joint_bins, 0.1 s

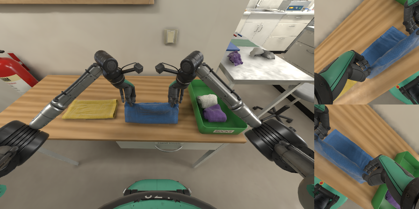R joints 53 27 -44 104 50 -104 47, 463 -73 934, -43 7 -90, 90 11 -42, 1, tips 17 41 123, 21 58 125, 4 57 125, -12 52 122, -28 54 109. L joints 53 37 -43 106 57 -101 43, 464 126 934, -44 -5 -90, -89 14 43, 2, tips 17 -42 122, 21 -60 125, 3 -58 124, -12 -55 121, -28 -57 109. Torso joints 266. Base. Head 0 43. Camera 127 0 1317, 66 0 -75, 0 -100 0

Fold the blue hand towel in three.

128 127 128 127 128 128 128 0 128 128 128 128 128 128 128 128 128 128 128 128 128 128 128 128 128 128 128 128 128 128 0 128 128 128 128 128 128 128 128 128 128 128 128 128 128 128 128 128 128 128 128 128
